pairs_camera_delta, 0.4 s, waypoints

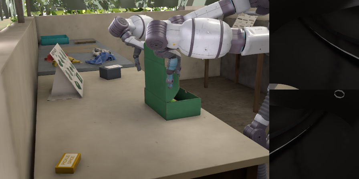R 59 -116 1530, 15 97 19, 86 -3 -52, 48, tips 21 16 153, 30 84 155, 6 85 154. L 161 -40 1246, 8 91 41, -37 41 -83, 46, tips 21 -16 153, 30 -82 155, 6 -84 155. Base. Camera 1285, -3 -96 -28

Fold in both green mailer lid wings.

R: position x=-4 y=-1 z=+3 rotation rx=+0.7 ry=-1.6 rz=-0.1 grip=-8 thumb thumb_x=+0 thumb_y=+1 thumb_z=+0 index index_x=+0 index_y=-9 index_z=+0 middle middle_x=+0 middle_y=-8 middle_z=+0 | L: position x=-1 y=+2 z=-4 rotation rx=-0.4 ry=+1.5 rz=+0.2 grip=-8 thumb thumb_x=+0 thumb_y=+0 thumb_z=+0 index index_x=+0 index_y=+10 index_z=+0 middle middle_x=+0 middle_y=+8 middle_z=+0
